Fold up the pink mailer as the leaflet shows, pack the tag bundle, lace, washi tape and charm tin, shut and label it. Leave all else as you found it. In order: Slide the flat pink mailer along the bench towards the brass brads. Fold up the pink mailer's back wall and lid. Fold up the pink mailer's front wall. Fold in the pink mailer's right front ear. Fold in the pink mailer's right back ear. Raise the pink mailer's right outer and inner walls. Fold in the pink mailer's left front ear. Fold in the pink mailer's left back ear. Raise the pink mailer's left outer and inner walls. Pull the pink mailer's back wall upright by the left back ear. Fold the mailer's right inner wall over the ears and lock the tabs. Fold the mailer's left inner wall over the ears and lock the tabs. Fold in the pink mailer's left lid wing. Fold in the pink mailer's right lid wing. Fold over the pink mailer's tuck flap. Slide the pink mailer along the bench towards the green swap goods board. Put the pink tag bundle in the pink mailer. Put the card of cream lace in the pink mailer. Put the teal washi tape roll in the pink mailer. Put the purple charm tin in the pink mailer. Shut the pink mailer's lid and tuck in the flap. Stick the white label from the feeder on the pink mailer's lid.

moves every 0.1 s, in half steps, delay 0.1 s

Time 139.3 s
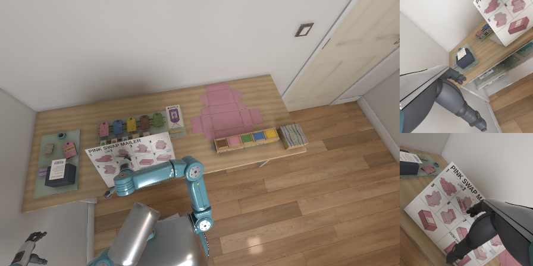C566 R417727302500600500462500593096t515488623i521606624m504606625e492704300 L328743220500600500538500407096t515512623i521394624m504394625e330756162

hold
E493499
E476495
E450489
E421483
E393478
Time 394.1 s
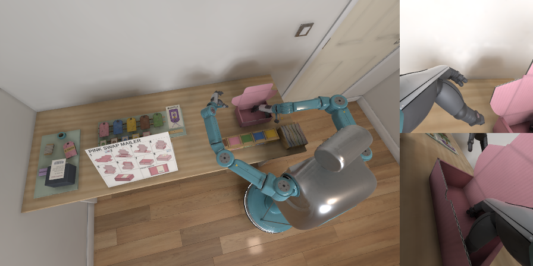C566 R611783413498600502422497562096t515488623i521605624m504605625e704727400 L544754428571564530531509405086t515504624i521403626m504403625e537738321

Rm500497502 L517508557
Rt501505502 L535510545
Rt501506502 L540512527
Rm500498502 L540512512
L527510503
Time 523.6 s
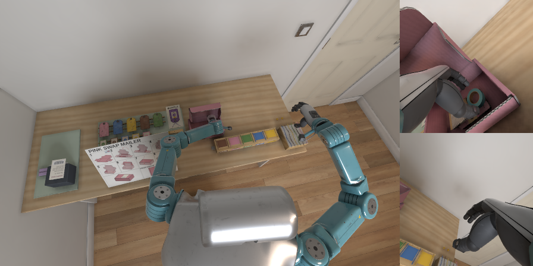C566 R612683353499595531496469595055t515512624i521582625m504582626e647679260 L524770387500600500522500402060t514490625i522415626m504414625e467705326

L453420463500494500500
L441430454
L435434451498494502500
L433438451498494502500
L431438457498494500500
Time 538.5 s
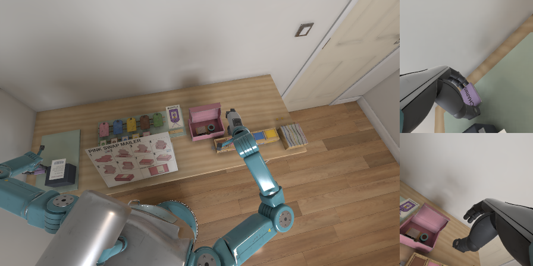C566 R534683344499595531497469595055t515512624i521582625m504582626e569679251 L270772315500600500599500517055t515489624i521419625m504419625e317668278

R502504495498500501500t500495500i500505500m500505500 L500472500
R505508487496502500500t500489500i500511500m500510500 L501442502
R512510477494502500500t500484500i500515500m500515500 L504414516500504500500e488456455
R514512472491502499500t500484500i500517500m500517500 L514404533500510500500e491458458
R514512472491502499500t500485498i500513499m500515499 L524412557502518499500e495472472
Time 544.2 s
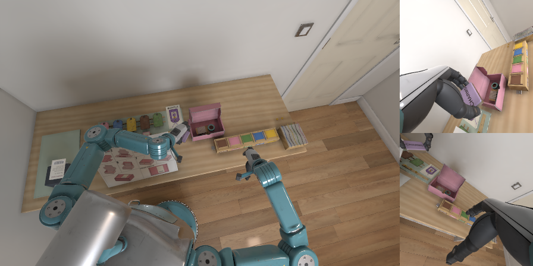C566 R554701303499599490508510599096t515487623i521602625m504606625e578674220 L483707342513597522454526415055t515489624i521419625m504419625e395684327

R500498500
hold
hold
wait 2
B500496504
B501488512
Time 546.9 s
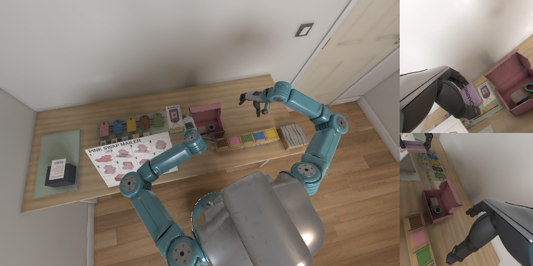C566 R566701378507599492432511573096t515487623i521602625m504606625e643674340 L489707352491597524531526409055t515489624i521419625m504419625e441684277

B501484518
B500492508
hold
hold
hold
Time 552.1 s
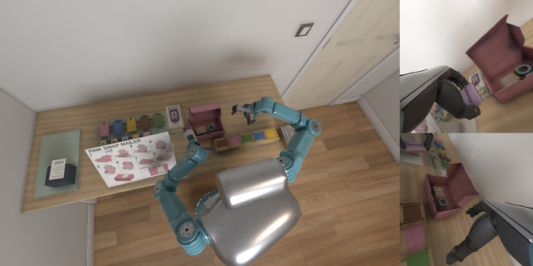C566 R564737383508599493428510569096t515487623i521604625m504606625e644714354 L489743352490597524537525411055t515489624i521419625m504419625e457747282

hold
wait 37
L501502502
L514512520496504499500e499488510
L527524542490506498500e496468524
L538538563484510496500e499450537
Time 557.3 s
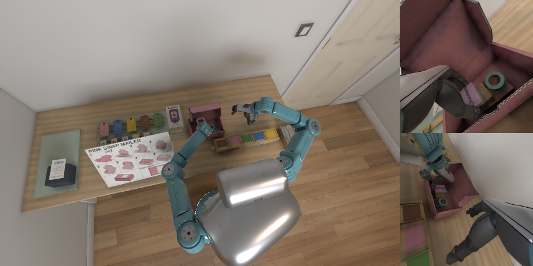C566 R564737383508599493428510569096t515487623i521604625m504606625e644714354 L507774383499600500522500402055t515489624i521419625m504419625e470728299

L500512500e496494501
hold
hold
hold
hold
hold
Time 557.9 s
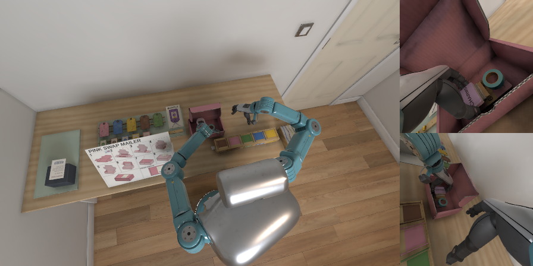C566 R564737383508599493428510569096t515487623i521604625m504606625e644714354 L507776383500600500522500402055t515489624i521419625m504419625e469727300

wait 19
R497500503 Lt502485498i500510499
R495500505 L500500498t501493500i500504500m500503500e497490503
R490500508 Lt500501500i500499500m500499500e495486503
R489500510 L500498500
R489500510 Lt499501500i500498500m500498500
R487500509 L500492498t500502500i500498500m500498500
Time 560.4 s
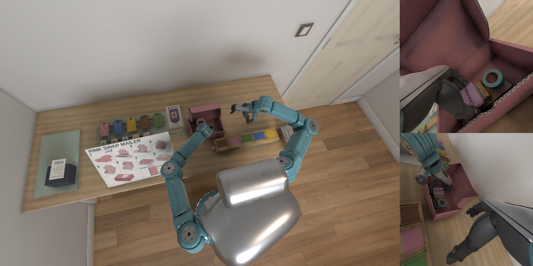C566 R562737385508599493428510569096t515487623i521604625m504606625e641715355 L507776383500600500522500402058t516491624i521418625m504418625e468725300

R487500509 L501454496t500504500i500496500m500496500e486462507
R487502509 L502414492t500504500i500495500m500495500e477434511
R489500510 L506396483504502501500e469422507
R487500509 L511398472506506500500t500501500e466428497
R487500509 L513400464508508500500e467436492
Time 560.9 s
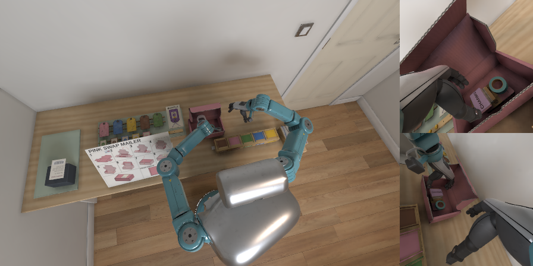C566 R559737387508599493428510569096t515487623i521604625m504606625e637718358 L508762381499600502521502402067t515495624i521412626m504412625e464714301

R487500509 L518400461510508501500e471446491
R489500510 L520400462510510501500e476452490
R489500512 L516400469512512501500e482454491
R487500509 L515400489516514502500e491454494
R487502509 L511408515520516503500
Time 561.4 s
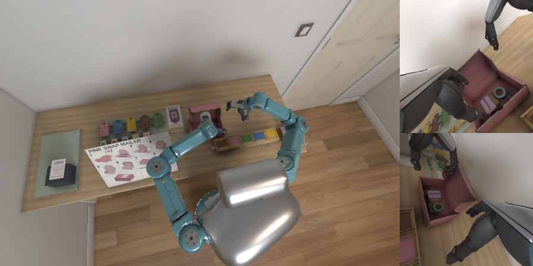C566 R556737390507599493428510569096t515487623i521604625m504606625e633719360 L512735373499599512513512402068t515495624i521412626m504412625e457700299

R487500511500498500500 L505438553522518502500
R487500511 L498474582520518501500
R489500510 L494514583516514502500
R489500510 L492540564510510501500
R490500508 L494550540506504500500
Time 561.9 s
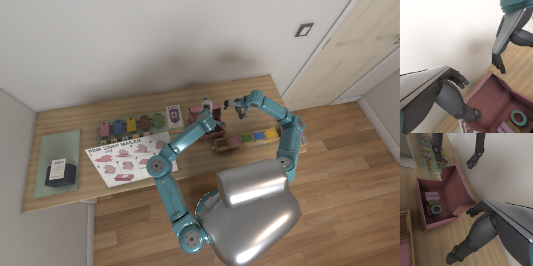C566 R553737392508599493427511568096t515487623i521604625m504606625e629720362 L513722386500596528498528404068t515495624i521412626m504412625e459697300

R492500506 L494544523
R495500503 L497526512
L499510504
hold
hold
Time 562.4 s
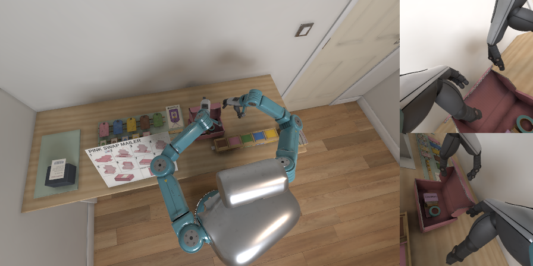C566 R551737394508599493427510568096t515487623i521604625m504606625e626721363 L512731393501595531497531405068t515495624i521412626m504412625e461703301

hold
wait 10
L500508500500502500500t500495500i500504500m500505500
L501516496e495502497
L503518480t500495500i500505500m500505500
L507514465t500496500i500505500m500505500
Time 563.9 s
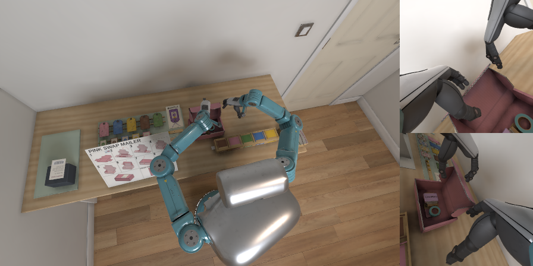C566 R551737394508599493427510568096t515487623i521604625m504606625e627721363 L512733392501595531496531405061t515491624i521415626m504416625e460703301

L509516457t500496500i500505500m500504500
L508520459t500499500i500501500m500501500
L508522461t500496500i500502500m500501500
L508526461t500493500i500504500m500503500
L508528461t500492499i500505499m500505499
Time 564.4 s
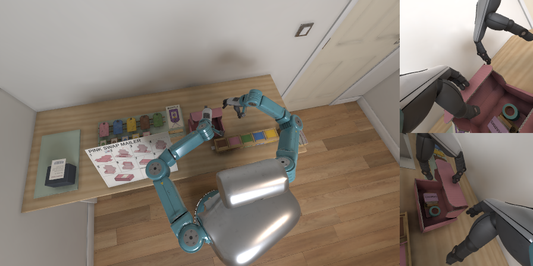C566 R551737394508599493427510568096t515487623i521604625m504606625e627721363 L514737381501595532496532405054t515487624i521419626m504418625e455706298

L508530461t500492499i500506499m500506499e484512490
L508534461t500503500i500499500m500502500
L507536463
L507538465m500500501
L506536468
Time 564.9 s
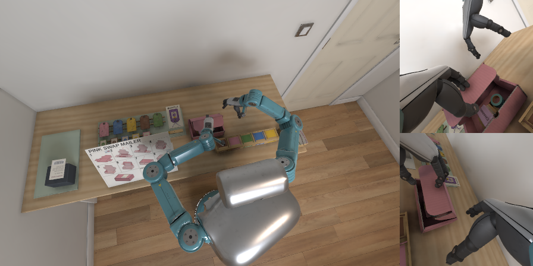C566 R551737394508599493427510568096t515487623i521604625m504606625e627721363 L517744371501595532496532405048t515484624i521422625m504421625e452710295

L505526481m500500501
hold
Lm500499501
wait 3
Lm500498501
hold
hold
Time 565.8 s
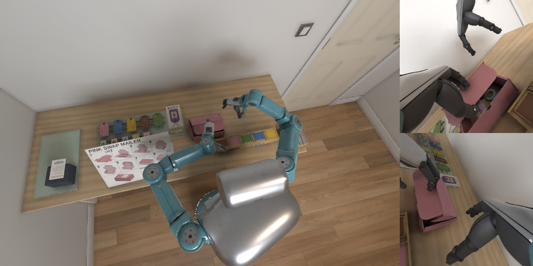C566 R551737394508599493427510568096t515487623i521604625m504606625e627721363 L517748367501595531496531405049t515485624i521421625m504422625e451714294

L500504502
hold
Lm500497500
hold
hold
hold
hold
Lm500497501
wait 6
Lm500498502
hold
hold
hold
hold
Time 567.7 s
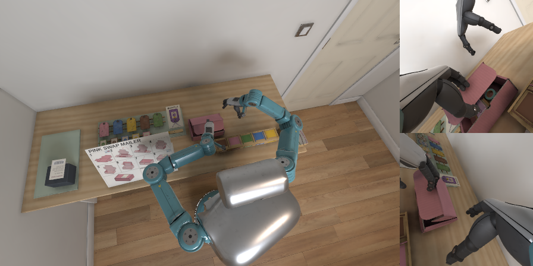C566 R551737394508599493427510568096t515487623i521604625m504606625e627721363 L517748367501595531496531405050t515485624i521421625m504420626e451714294

Lm500497500
hold
hold
Lm500498500
hold
hold
hold
hold
hold
Lm500499501
hold
hold
hold
hold
Lm500499500
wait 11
Lm500499501
hold
hold
hold
hold
hold
hold
hold
hold
hold
hold
Lm499498501
hold
hold
Lm500498500
hold
hold
hold
hold
hold
hold
hold
Lm500499501
hold
hold
hold
hold
hold
hold
hold
R480508507493500494500
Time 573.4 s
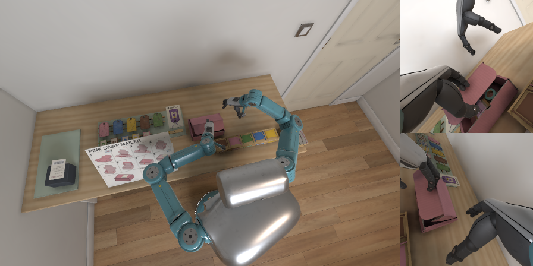C566 R551737394508599493427510568096t515487623i521604625m504606625e627721363 L517748368501595531496531405050t515485624i521421625m504421625e451714294

R457516516487498486500
R433522522483496479500
R421526526479496476500
R415528526480496474500
R415528526480496474500
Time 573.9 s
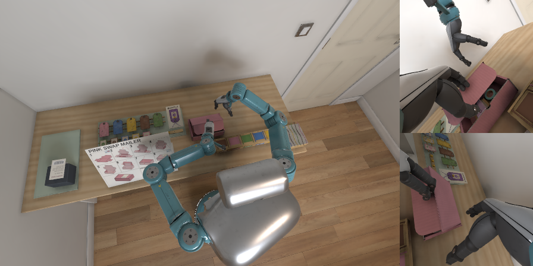C566 R537742398523595479429531563096t515487623i521604625m504606625e607721369 L517748368501595531496531405049t515485624i521421625m504421625e451714294

R417528525479496476500
R420528523479496476500 Lm500498500
R432536518485496480500
R442546508487496484500
R466556497492498490500
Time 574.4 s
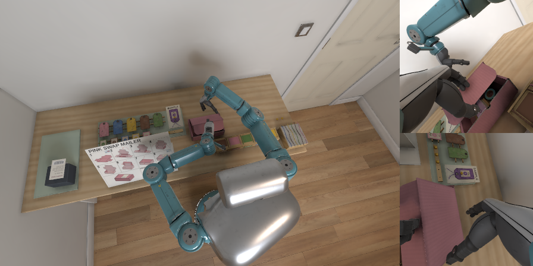C566 R518750402543583464436557553096t515487623i521604625m504606625e573713369 L517748368501595531496531405050t515485624i521421625m504420625e451714294

R485560488
R495554488
R497544489 L500502500
R499526489 L505508479
R500510492500500500500 L512516453
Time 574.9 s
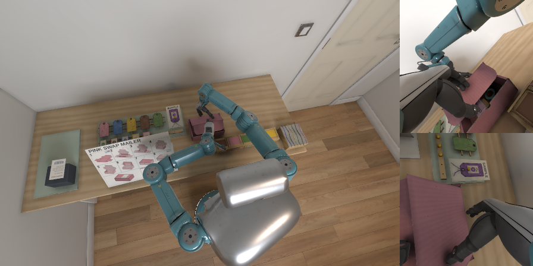C566 R515762400546580462438560551096t514486622i521604625m504606625e565716365 L517748367501595531496531405050t515485624i521421625m504420625e451714294

R502502492498500500500t501503501 L517514432496494501500e497506497
R500500492499500498500 L519510424489490501500m500501500e507498506
R499500496499500498500t502503501 L516516444479492501500
R500500498t502504501 L509530473471496499500
Ri500502499 L500530500477498500500
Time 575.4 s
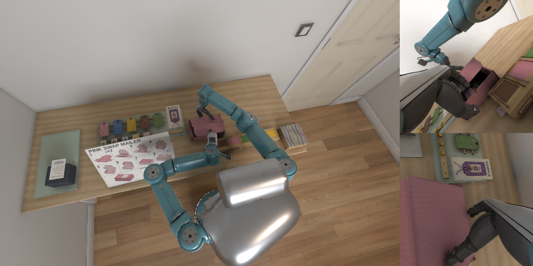C566 R515763398548579461439561550096t514486622i521604625m504606625e565718365 L521753352500598521501521402050t515485624i521421625m504420625e451716294

Rt502504501 L496520517
R500502500500500500500 L494516523498500500500
R498502500t502503501i501503499 L495520519
L496524517506500500500
Rt502503500i501504499 L496528517515500500500
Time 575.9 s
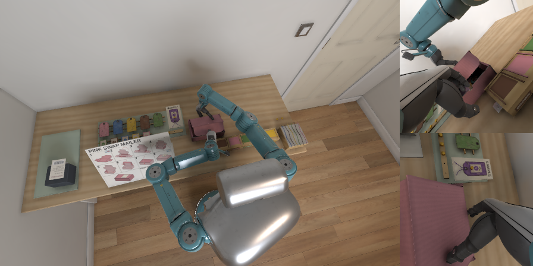C566 R515763398548579461439562550096t515488623i521604625m504606625e565717365 L520759355500599514501514401049t515485624i521421625m504422625e453718295

L494532523525500500500
Rt503504500 L493530527533500500500m500498500
Rt503504501i500499500 L492524531537500501500e498534485
L494516532539500502500e500532485
R500502500 L495512530539500502500m500496501e502534484
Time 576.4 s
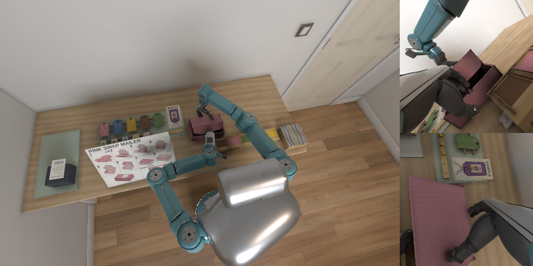C566 R515763398548579461439562550096t515490622i521607624m504606625e565717365 L519765363499592540501540408048t515485624i521421625m504423625e452726291

Ri500499501 L496512524539500500500m500495501e502538482
R501504496501500502500 L496514517539500500500m500492501
R501504494503500505500i502497501 L497520512537500499500m500489501
R504508493506500510500 L498518510535500501500m500488501
R504510491509500515500t504501501i503495502 L500514508531500502500i500498500m500487501
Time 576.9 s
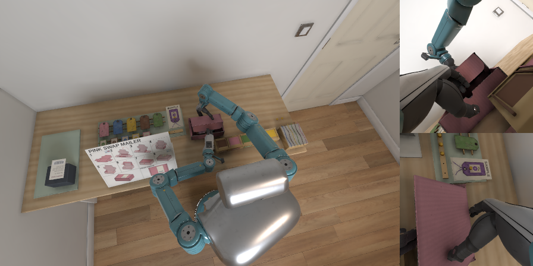C566 R515762398546580462438560551096t515492623i519608623m504606625e566718365 L519769367499573568501568427046t515485624i521422625m504426624e453736286

R507512489512498517500 L500508506520500501500m499487502
R507514489514498518500i504496502 L499502504i500496500m499486502
R509518488514500518500i504496501 L497498503m499485502
R509520488514500520500t504504501 L496494501m499485502
R512524486515498520500i504498500 L496492499i499496501m499484502
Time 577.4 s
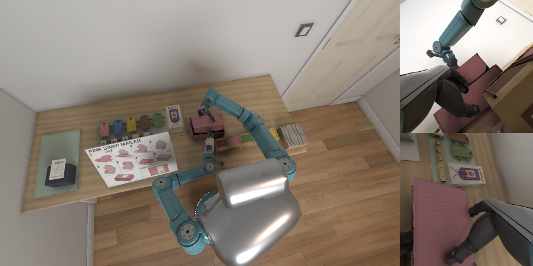C566 R516763397535589471432546557096t515486622i520604624m504606625e577724367 L519772367500565576500576435047t515485624i521422625m505425625e455743283

R511530488516498518500t503507501e564534500 L497488495m498483502
R507544496506500508500i502497501 L500482484m498483501e494494500
R501560504497500497500t501509502i501495502 L501474473m498482500e490494498
R499566510497500495500i499500500 L502464468m498482500e489496495
R502560509t496515504i498504499 L504456466m498481500e489498495
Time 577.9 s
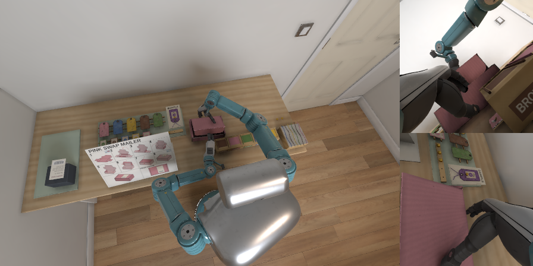C566 R516767397534590471431544556096t521481620i524601626m504606625e581726367 L520771361500565576500576435051t515485624i520420626m504419626e454743282

R502532509t496509502 L508468469i501501499m499495499e492496498
R500516506t495506501 L506468477m501509499e496492501
Rt495504500i499501500 L501478486i501502500m501513500
Rt495504500 Li500501500m501511500
Rt495504500 Lm501506500
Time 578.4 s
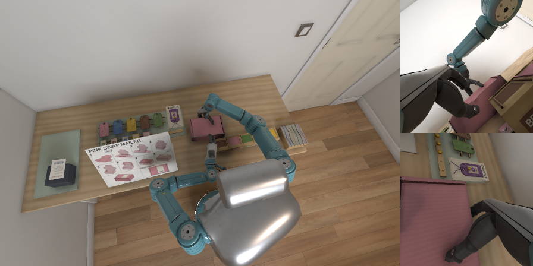C566 R516773398533591473430542558096t518489622i521606624m504606625e581729366 L521763355499564577501577436052t515486624i521420625m503416626e452742282

Rt494504500
Rt494504501
hold
Rt496504501
hold
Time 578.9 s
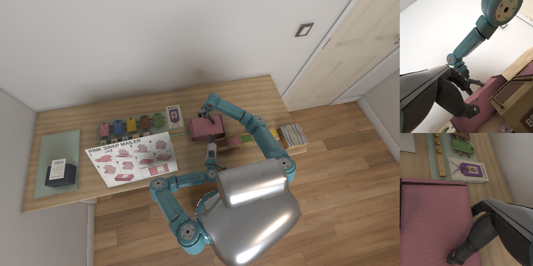C566 R516773398532591473430542558096t514488622i521606624m504606625e581729366 L521763355499564577501577436050t515486624i521421625m504420625e452742282

hold
hold
Rt499504501
hold
hold
hold
Rt499504501
Rt500504501
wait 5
Rt500504500
hold
hold
Rt500503501
Rt500503501 L498500501t500499500i500502500m500502500
R500500500 L485490502494498499500t500493500i500508500m500508500
R500488498 L470480505490496499500t500496500i500505500m500505500
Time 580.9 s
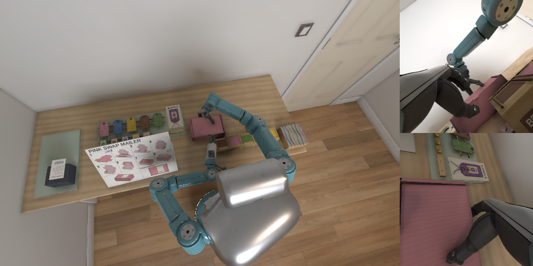C566 R516773398532591473430542558096t515488622i521606624m504606625e581729366 L521763355499565576501576435049t515485624i521422625m504421625e452742282

R500456500501500502500 L453470507484492498500t500495500m500501500
R502422507503500505500t500501501 L440462508480492497500t499500500i500501500m500502500e460454494
R519414507509498513500t500497500 L435458506476492498500t500496500i500505500m500505500e456444493
R541426502515498520500t500496500 L434458508476490498500t500496500e459442492
R556442498520498526500 L436458509478490498500t500495500m500504500e461444490
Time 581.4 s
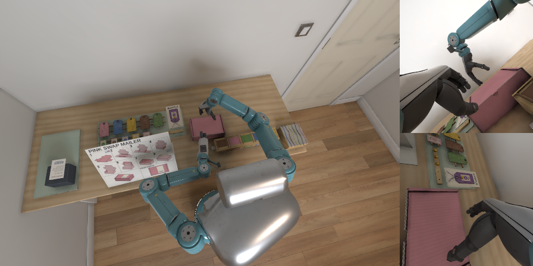C566 R518759399527594478427535559096t515490623i521606624m504606625e585725368 L507755356496577564507564424036t515479624i521429625m504428625e443732280

R559452494522498526500 L434458508478490498500t500499500i500501500m500501500
R559456494520498526500 L434458508476490496500t500493499i500505499m500503499
R557456494520498528500 L434458508476490496500t500499500i500501500m500501500
R559458494520498528500 L434460508476492498500t500494499i500504499m500503499
R557460494520498528500 L436460507478492498500t500501500i500498500m500499500e477444484
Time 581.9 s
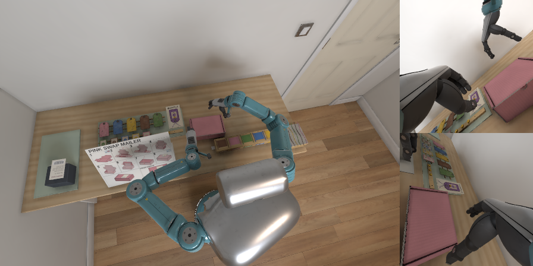C566 R533746399502600498421503562096t515488623i521606624m504606625e611727367 L489744358493588546515547413026t515474624i521434625m504432625e434718277

R550464496519498523500 L445464507480492497500m500499500e483450487
R540472496514500518500 L455472505484494498500i500497501
R521484497508500510500 L474486504
R506494500 L489494501498498500500
L498500500
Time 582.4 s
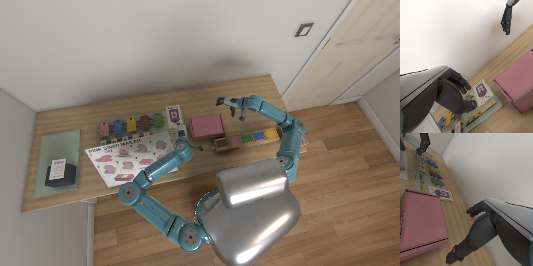C566 R542739398486598511422482560096t515488623i521606624m504606625e631724359 L478737359493594534520535408028t515474624i521431625m504431625e430708273

hold
hold
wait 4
R500498500 L500498500
R500486498e499492498 L500486500e506516500
R500470498e497480495 L500470500e515522498
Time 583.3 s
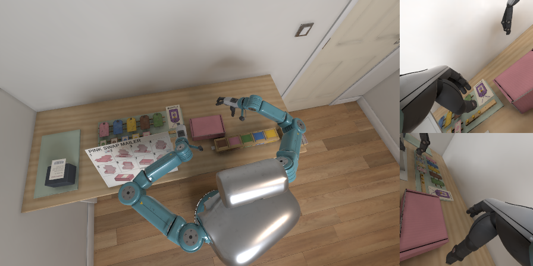C566 R542738398486599510422483560096t515488623i521606624m504606625e631724359 L478737359492594534520535408028t515474624i521431626m504431625e430708273

R500456498e494470492 L500456498e520514495
R500448498e493462494 L500448498e522500495
R500450500e493460494 L500450500e520490495
R500452500e495462495 L500454500e520486495
R500456500e496464493 L500456500e518482494
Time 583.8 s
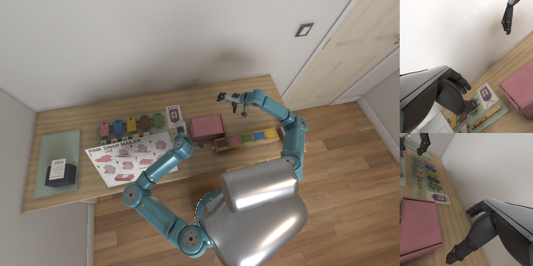C566 R542726398486599510422483560096t515488623i521606624m504606625e630716358 L478724358493594534521535408028t515474624i521431626m504431625e434709272

R500456500e496462493 L500456500e518480494
R500460500e498460493 L500458500e518478494
R500460500e498460493 L500460500e517480496
R500460502e496464493 L500462502e517482496
R498460501e495464495 L500462502e521484497
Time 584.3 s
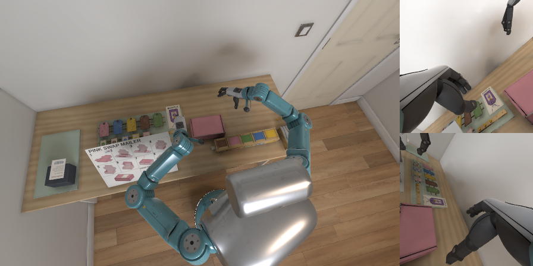C566 R542715398486599510422483560096t515488623i521606624m504606625e628706357 L478713358493594534521535408028t515474624i521431626m504431625e439704271

R498462500e496464493 L500462500e523486498
R500472500e498468491 L500470500e524492494
R500486502e498480491 Le524504496
Re499494496 L500498502
hold
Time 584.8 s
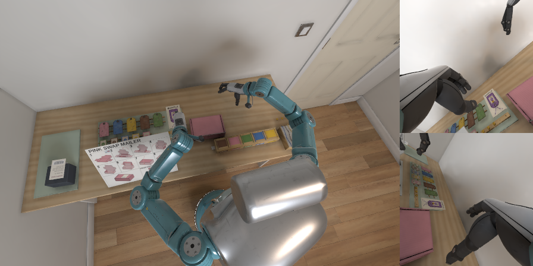C566 R542708398486599510422483560096t515488623i521606624m504606625e627697355 L478706358493594534521534408028t515474624i521431626m504431625e445702269

hold
hold
hold
B500501499
B500505497
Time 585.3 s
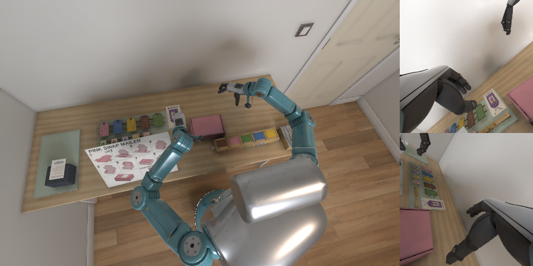C566 R542708398486599510422483560096t515488623i521606624m504606625e627697355 L478706359493594534520535408028t515474624i521431626m504431625e445702269

B501512493
B502520488
B503528483
B503536478
B504543474
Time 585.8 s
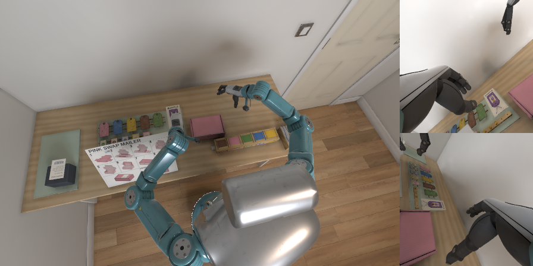C566 R539708394487598511425483563096t515488623i521606624m504606625e624697348 L474706358494594534517535408028t515474624i521431626m504431625e439702269

B505549470
B506554467
B507558464
B507562461
B508566459
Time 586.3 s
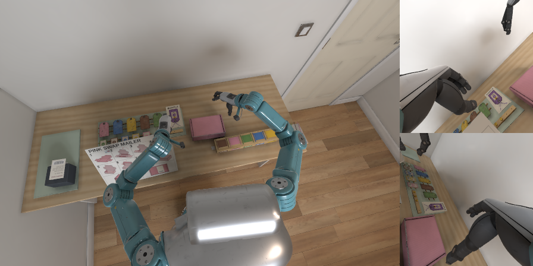C566 R531708383488598513433483572096t515488623i521606624m504606625e610697328 L462706354498594535505535406028t515474624i521431626m504431625e417702271

B508569457
B508570457
B508570457
B508570457
B508569457
